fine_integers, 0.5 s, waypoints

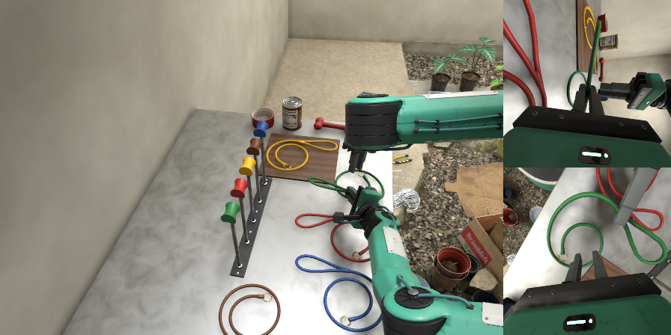R 425 -478 85, 10 17 -98, 79 59 19, 21. L 450 -382 72, 23 -91 -34, -25 -39 89, 8. Camera 633 416 942, 9 -72 -69, -100 -6 -7
42457,-47769,8491,13819,27834,3120,2148,45024,-38202,7206,19375,-910,3937,810

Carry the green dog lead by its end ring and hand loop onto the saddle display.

37779,-49854,6833,17355,26280,155,2148,45017,-38220,7200,19363,-908,3950,101
